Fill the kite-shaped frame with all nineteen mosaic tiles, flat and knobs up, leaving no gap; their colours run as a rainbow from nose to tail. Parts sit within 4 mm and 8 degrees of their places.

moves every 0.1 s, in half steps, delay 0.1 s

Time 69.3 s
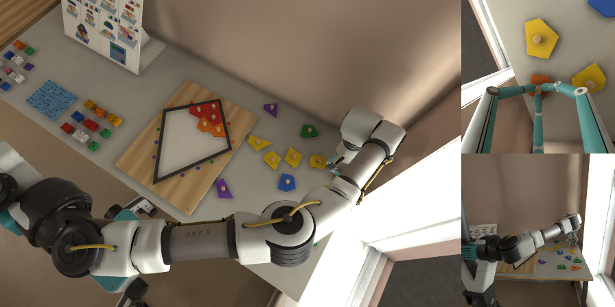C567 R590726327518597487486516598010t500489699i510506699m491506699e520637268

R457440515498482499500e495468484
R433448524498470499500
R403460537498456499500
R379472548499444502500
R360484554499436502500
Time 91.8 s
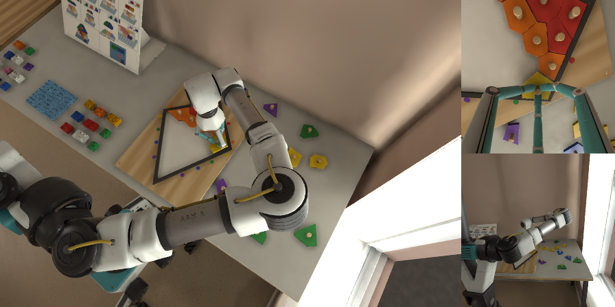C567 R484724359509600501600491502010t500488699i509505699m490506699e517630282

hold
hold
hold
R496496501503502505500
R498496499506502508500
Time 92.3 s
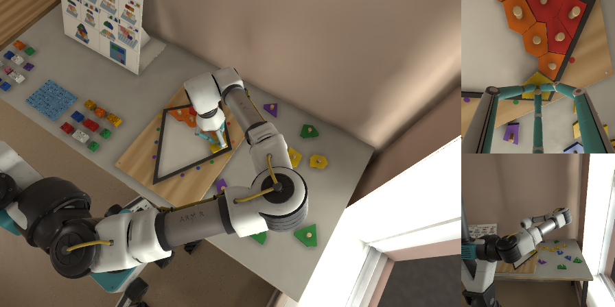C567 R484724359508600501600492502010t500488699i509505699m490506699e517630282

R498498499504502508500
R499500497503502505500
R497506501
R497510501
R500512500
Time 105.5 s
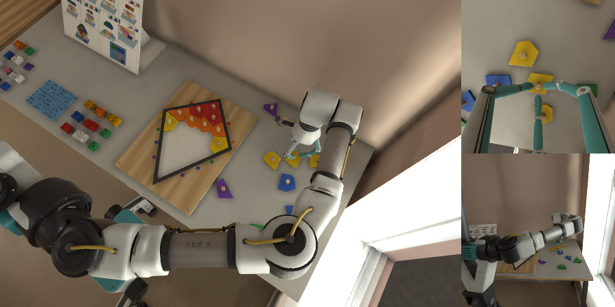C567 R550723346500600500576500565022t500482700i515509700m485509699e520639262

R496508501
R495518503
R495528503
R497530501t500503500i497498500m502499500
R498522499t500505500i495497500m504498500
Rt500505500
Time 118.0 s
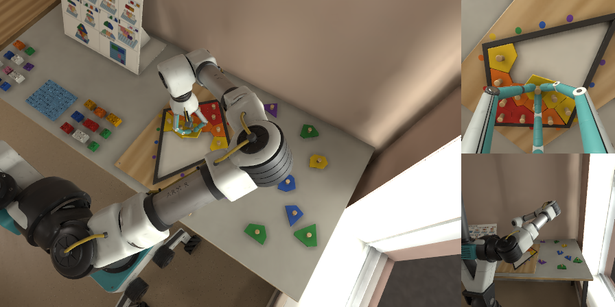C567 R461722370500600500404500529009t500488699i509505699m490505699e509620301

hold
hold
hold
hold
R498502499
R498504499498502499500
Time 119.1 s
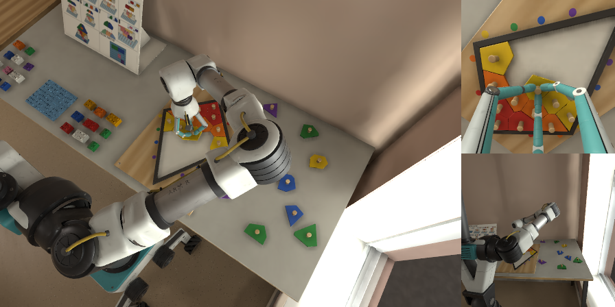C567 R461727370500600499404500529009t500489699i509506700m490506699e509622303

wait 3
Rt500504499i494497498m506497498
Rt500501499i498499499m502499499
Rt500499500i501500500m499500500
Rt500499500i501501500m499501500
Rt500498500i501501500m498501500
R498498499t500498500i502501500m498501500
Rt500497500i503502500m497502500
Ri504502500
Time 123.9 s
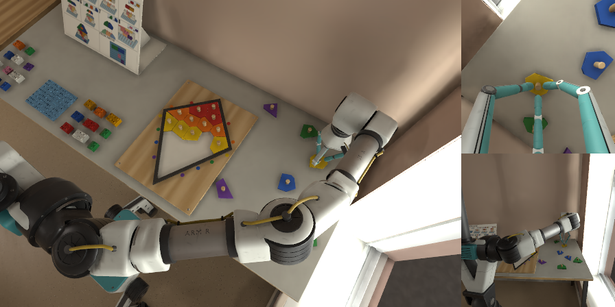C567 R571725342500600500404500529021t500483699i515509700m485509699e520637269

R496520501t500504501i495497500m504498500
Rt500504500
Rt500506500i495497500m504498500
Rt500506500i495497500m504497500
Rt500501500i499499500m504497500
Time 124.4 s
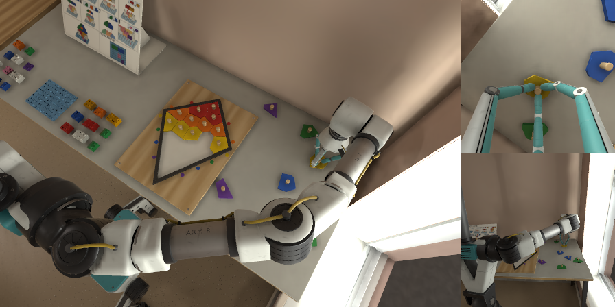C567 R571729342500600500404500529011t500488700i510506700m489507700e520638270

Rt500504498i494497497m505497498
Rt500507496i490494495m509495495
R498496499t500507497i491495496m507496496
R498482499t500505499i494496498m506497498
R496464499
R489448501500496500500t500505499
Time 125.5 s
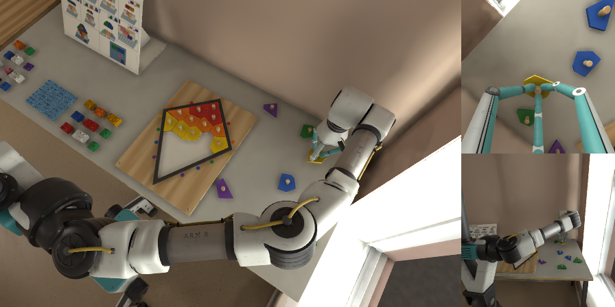C567 R563717344500600500402500518010t500489699i509505700m490506699e519631265

R352484533500440500500
R343492534499436502500i492495497
R339496535499434502500m507495497e498492506
R339496535499434502500t500507498i491494497m508495497e497486520
R338496536499434502500
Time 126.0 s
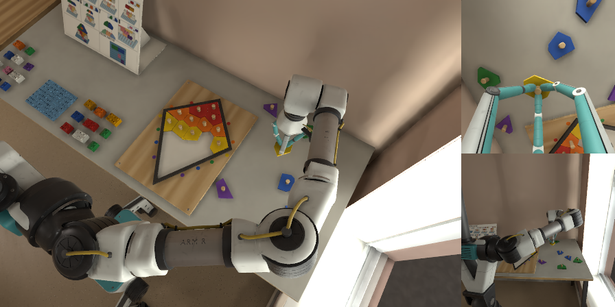C567 R532715351501600500404501473009t500489699i509505700m490506699e519628264

R337498534499434502500
R338498536499434502500i491494496
R339498535499434502500e493488559
R341498533499436502500e490488566
R350502532499440502500e486486573
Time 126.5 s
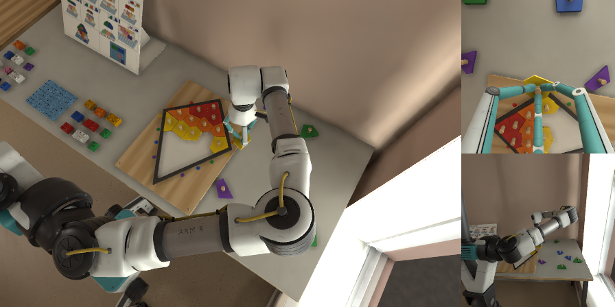C567 R498714359501600500428500431009t500489699i509505700m490506699e517624276

R368508528499448502500
R395514524501458503500
R428524514501470503500
R455532508501482503500
R477538505500490500500
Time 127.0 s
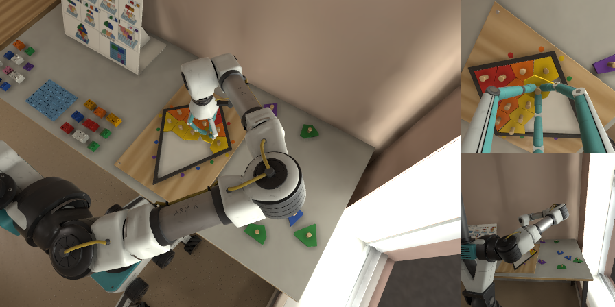C567 R475718364500600500455500411009t500489699i509505700m490506699e515624289

R489538501500496500500
R496526501
R498512499
hold
hold
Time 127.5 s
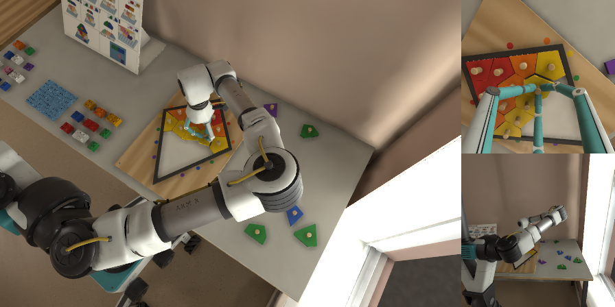C567 R473724365500600500457500410009t500489699i509505700m490506699e515627291

hold
R497498497
R497500497499500497500
R497500497
R497502497
R496506499
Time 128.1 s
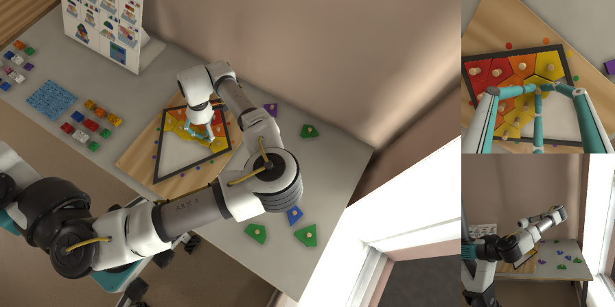C567 R473724364501600499457500410009t500489699i509505700m490506699e515626291

R496510499
R497512501
R499510502
R501506503
hold
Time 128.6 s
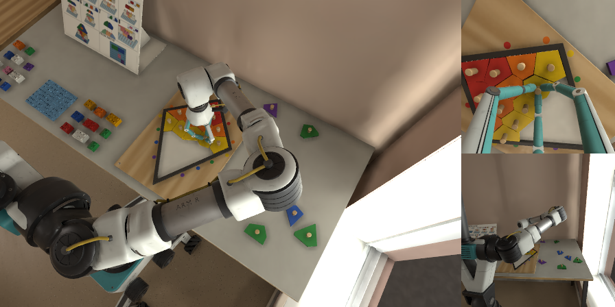C567 R473727364501600499457500410009t500489699i509505700m490506699e515628292

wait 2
Rt500505499i494495498m506496498
Rt500502499i498498499m502499499
Rt500499500i501500500m499500500
Rt500499500i501501500m499501500
Rt500498500i501501500m498501500
Rt500497500i502501500m498501500
Rt500496500i503502500m497502500
Ri504502500m498501500
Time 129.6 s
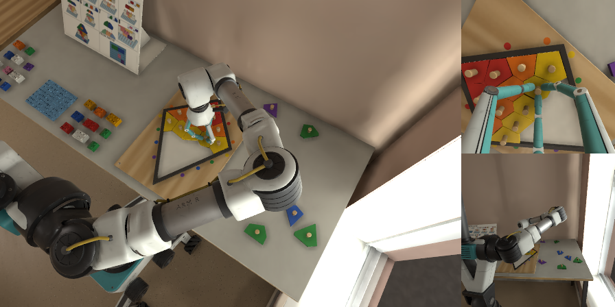C567 R473727365501600499457500410017t500484700i512507700m487508699e515628292

hold
Rm499500500
R496496499
R496482499
R498466499
R500456494500496500500e499476485
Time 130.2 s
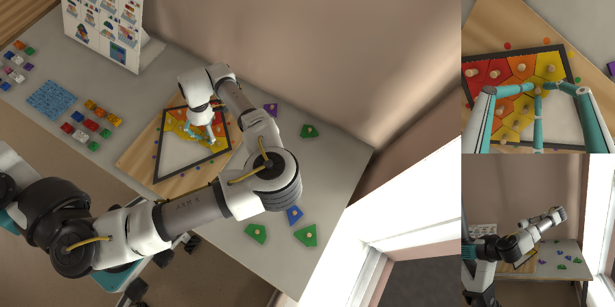C567 R473725365501600499457500410021t500483700i515509700m485508699e515627291

R502454482498490499500e502476475
R510462459498480499500
R517470436497472497500
R527478414497462497500
R529486400497454497500
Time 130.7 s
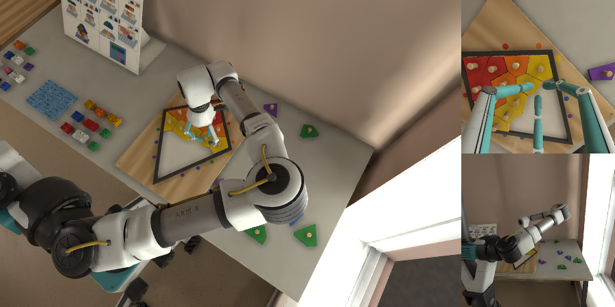C567 R476718355502600498472499404021t500483700i515509700m485508699e516624281

R532492393495450496500
R532496391494448498500
R532500391492448497500e505522386
R532502393492450497500e499528384
R529512400492454497500e494530391
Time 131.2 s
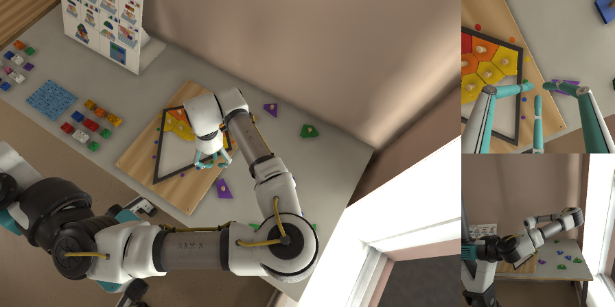C567 R484717332505600497509496400021t500483700i515509700m485508699e518628256

R525520411494460498500
R518528434494470498500
R510530457496480499500
R504520480
hold
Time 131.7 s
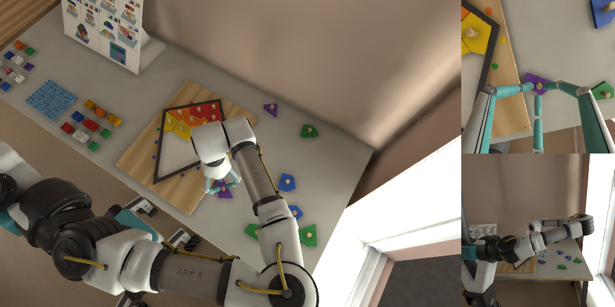C567 R488723318507600495530493405021t500483700i515509700m485508699e517634242

hold
hold
R498508499
R498518499
R498528499
R497530501t500503500i497498500m502499500
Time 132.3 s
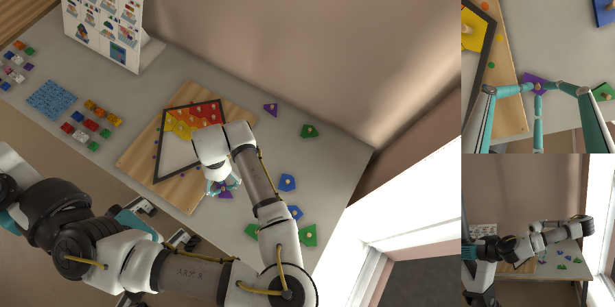C567 R489725318507600495530493405021t500483700i515509700m485508699e517635242

R498524499t500505500i495497500m504498500
Rt500505500i495497500m504498500
Rt500505500i495497500m504498500
Rt500505500i495497500m504498500
Rt500502499i497498498m502499499
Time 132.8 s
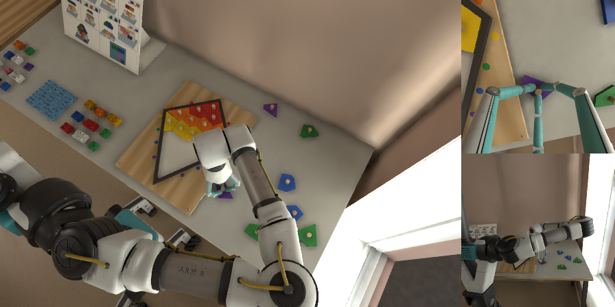C567 R489729318507600495530493405011t500489700i510506701m489507700e517636242

Rt500505498i491495496m508496497
Rt500507497i490494495m509494496
R497494501
R497482501
R497466501i491495497
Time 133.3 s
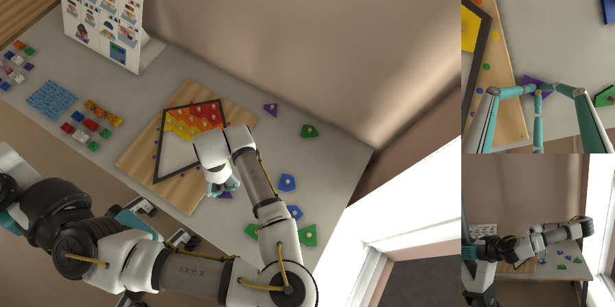C567 R489728318507600495530493405009t500489699i509505699m489506699e517636242

R491450501500504500500
R484442505500512500500e497478503
R466442512500528500500
R449448519498546499500
R427460528498566499500
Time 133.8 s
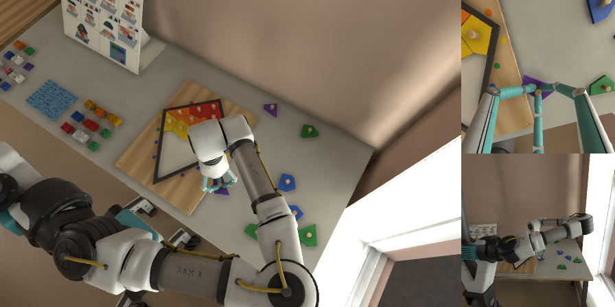C567 R484718320506600494516493402009t500489699i509505700m489506699e517631245

R413474534500582500500
R401486537500590500500e502464594
R399494538500594500500e497464596
R397496537500596500500e492466599
R399500538500596500500e488472597
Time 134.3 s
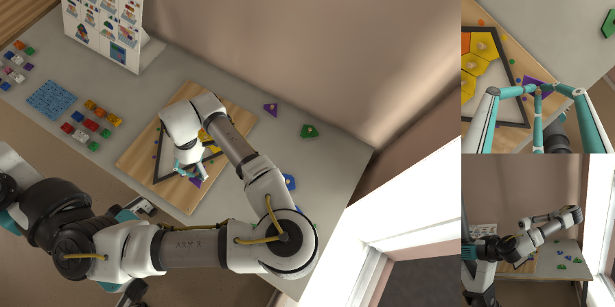C567 R464715327502600491454493411009t500489699i509505700m489506699e517622267

R399500538502596501500e484476592
R399502536502594501500e482478591
R410508531502584501500e480484580
R424516525499570502500e482492568
R447524518499550502500
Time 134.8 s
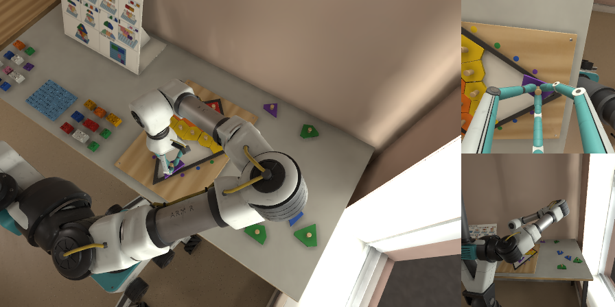C567 R445716335497600492410494457009t500489699i509505700m489506699e512616288

R466532512501532503500
R484538505502516501500
R491538501t500506498m510496497
R496526499
hold
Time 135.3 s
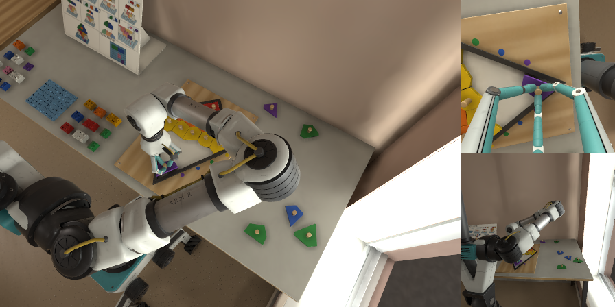C567 R440724336495600493405493470009t500489699i509505700m490506699e512619294

R498502499
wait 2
R498500499502502501500
R499502497505504504500m509495496
R499508497
R499512497
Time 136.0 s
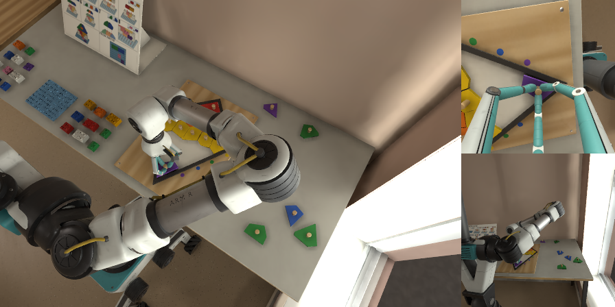C567 R440725336494600495404492471009t500489699i509505700m490506699e513620292

R496514499
R494510498
R495506496
hold
hold
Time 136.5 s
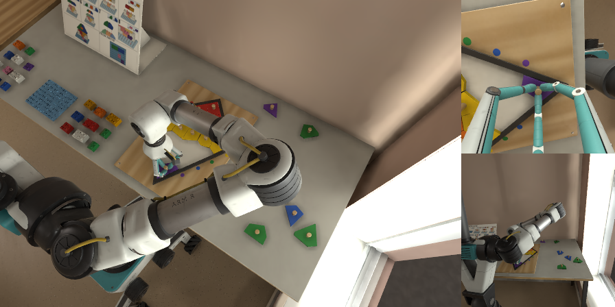C567 R440727336493600496404492472009t500489699i509505700m490506699e513622293

hold
Rt500504498i493497497m506496497
Rt500501499i498499499m502499499
Rt500499500i501500500m499500500
Rt500499500i501501500m499501500
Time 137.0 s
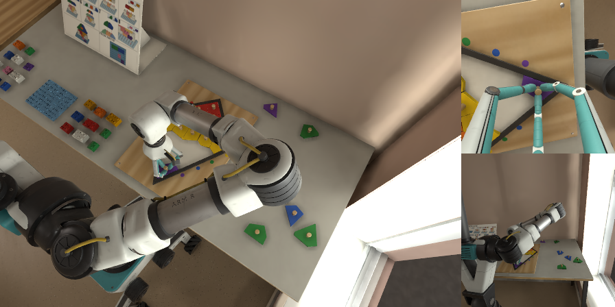C567 R440727336493600496404492472011t500488699i510505700m489507699e513622293

Rt500498500i502501500m499501500
Rt500498500i502501500m498501500
Rt500496500i505503500m496502500
Rt500496500m497501500
Rm499501500
hold
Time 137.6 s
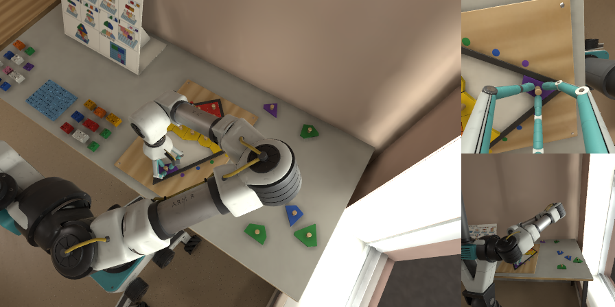C567 R440727336493600496404492472021t500483699i515509700m485509699e513622293

R498496499
R498482499
R498466499
R503456497
R513456492e503476459
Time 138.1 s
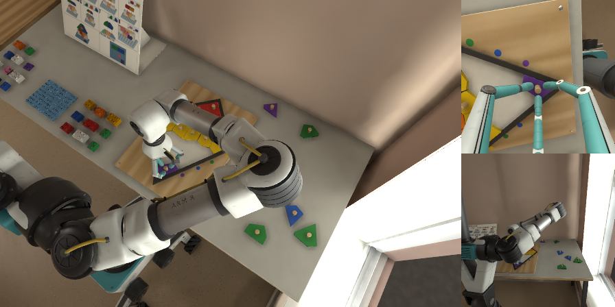C567 R440723336493600496404492472022t500483699i516509700m485509699e513620291

R535462482e513486435
R559470469499500497500e521504406
R589478456e528522366
R612486443499500497500e524538339
R629492436e513546323
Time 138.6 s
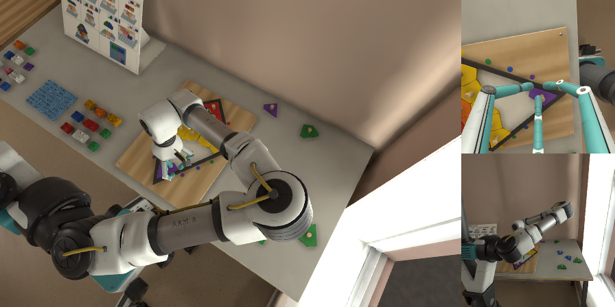C567 R455717329494600495404493472022t500483699i516509700m485509699e517621269

R637496432497500497500
R639498431
R641498431e481578348
R640498429497500495500
R642498429
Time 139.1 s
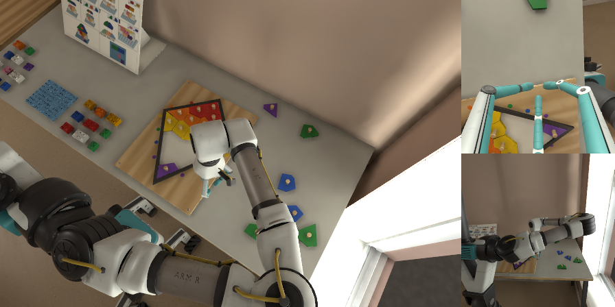C567 R485717314494600495404493472022t500483699i516509700m485509699e515635234

R642496429497500495500
R642496429496500494500
R644496430
R644498430
R644498430497500495500
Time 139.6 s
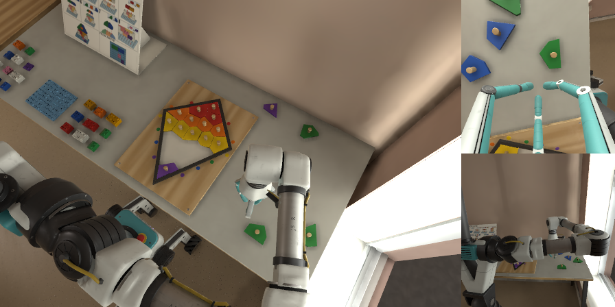C567 R516717299496600493404494472022t500483699i516509700m485509699e507646215

R642498429
R639498433497500495500
R632500434
R616508444497500495500
R594520453
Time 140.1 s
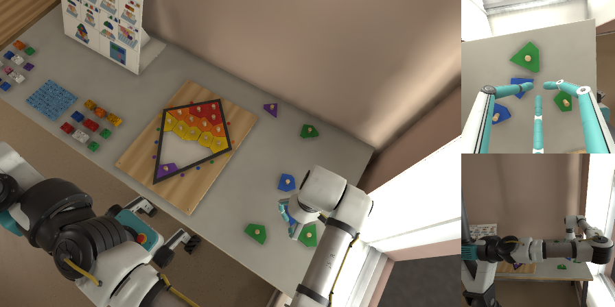C567 R546718284497600492404495472022t500483699i516509700m485509699e505649211

R563526468
R538528481
R518518491
R506508496
hold
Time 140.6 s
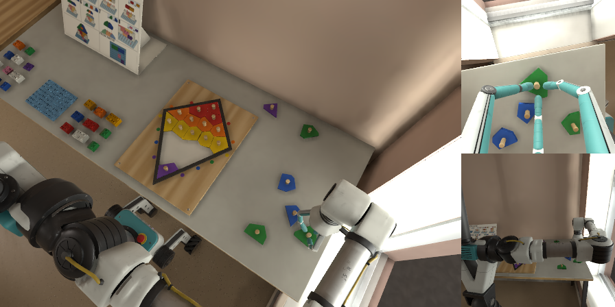C567 R555723280498600492404496472022t500483699i516509700m485509699e505649212

hold
hold
R497506501
R497516501
R497526501
R497530501t500502500i497498499m502499500
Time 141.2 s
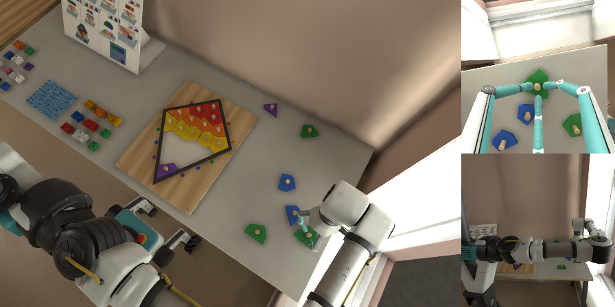C567 R555725280499600492404496472022t500483699i516509700m485509699e505649212

R497522501t500504500i495497499m504498500
Ri495497500
Rt500504500i496498500m504498500
Rt500504500i496498500m503497500
Ri496497500m504497500
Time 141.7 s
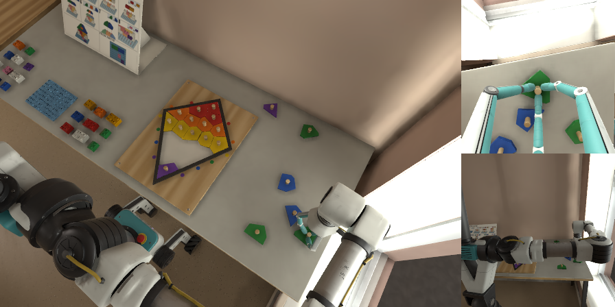C567 R555729280499600492404496472011t500488699i510506700m489506700e506649212

Rt500501500i496498499m503498499
Rt500505497i491495496m508495496
R498494499t500506497
R496482499
R496464499500498500500i493496497m508496497
R491448503500494500500t500505499
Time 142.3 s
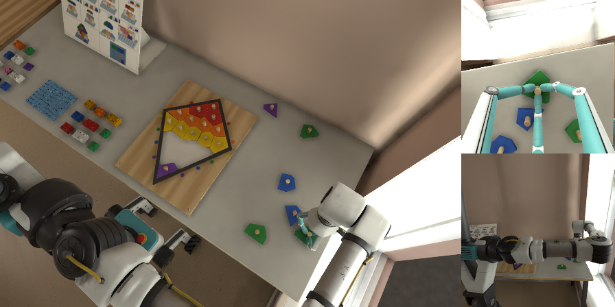C567 R555727280499600492404496472009t500488698i509505699m490506699e505649212

R482440511498488499500
R462442525498474499500
R442448542500456500500
R414460562500436500500
R392472576500418500500
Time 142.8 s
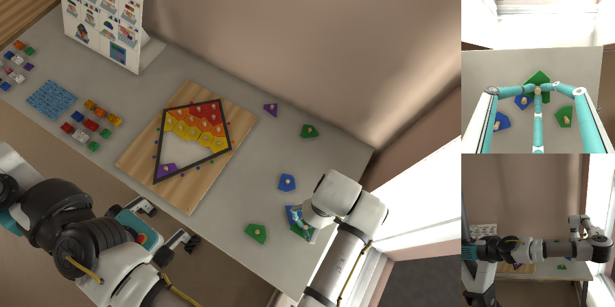C567 R547716286501600491413497450009t500488699i509505699m490506699e506648213

R376486587500406500500
R368492591499400502500
R365498594499398502500e530474548
R365498594499396502500e530468561
R365498594499396502500e532462574
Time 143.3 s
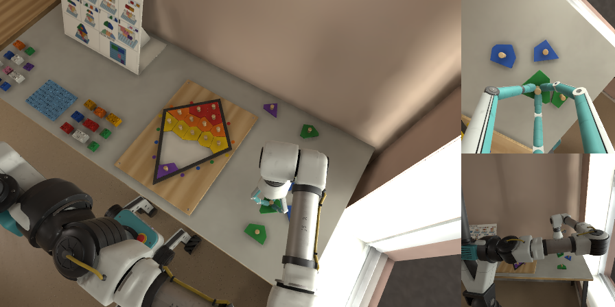C567 R520715306507600494469496405009t500488699i509505699m490506699e511643222

R366498592499396502500e533462585
R365498594499398502500e533462597
R365498594501398503500e528464611
R365498594501398503500e524460618
R368498593501396503500
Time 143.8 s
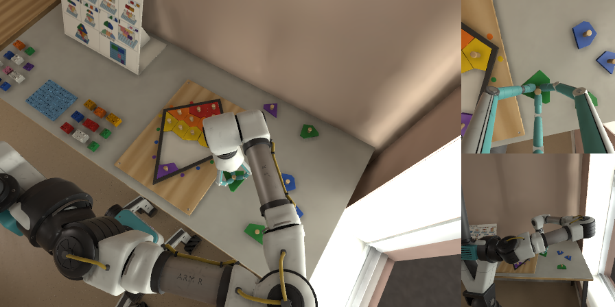C567 R492715327510600499544495410009t500488699i509505699m490506699e518633246

R368498593501396503500
R368498593499396502500
R368498593499398502500e490476651
R368498593501398503500e481480645
R370500592501400503500e471486642
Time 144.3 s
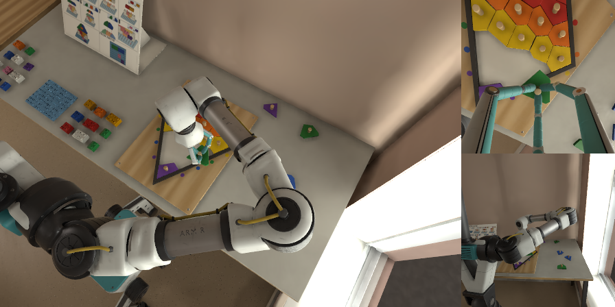C567 R464715348507600505594495466009t500488699i509505699m490506699e517626279

R376504587501404503500
R394508576501416503500
R414514562501432503500
R440524541502452501500
R462532525502470501500
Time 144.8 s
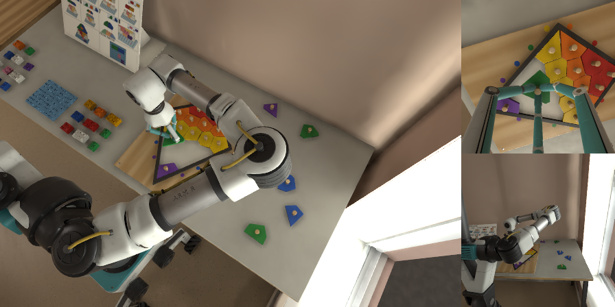C567 R443717363502600508597496524009t500488699i509505699m490506699e510627305

R479538512
R491536503
R496526501
hold
hold
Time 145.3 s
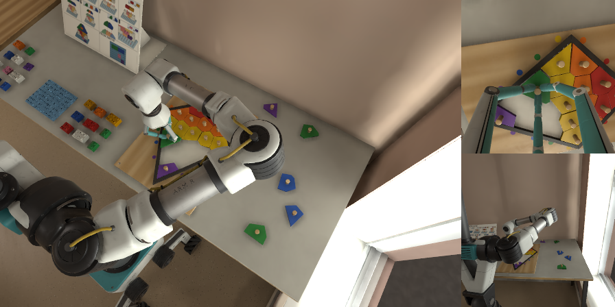C567 R440724365501600508595496530009t500488699i509505699m490506699e509631308

R498500499
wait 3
R500498500497500501500
R500500500
R499504502497502501500e503504497
R497510501e503504499
